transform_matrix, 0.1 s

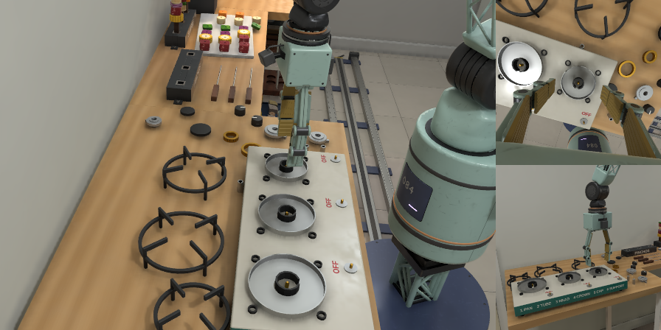R 542 30 131, 0 0 -100, -21 -98 0, 107. Base. Camera 972 871 743, -30 -75 -59, -94 32 7
matrix: 0.978 -0.211 0.004 0.542 -0.211 -0.978 0.003 0.030 0.003 -0.003 -1.000 0.131; gripper: 0.107
base: 0.000 0.000 0.000

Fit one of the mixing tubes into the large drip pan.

base: -0.004 -0.011 0.016
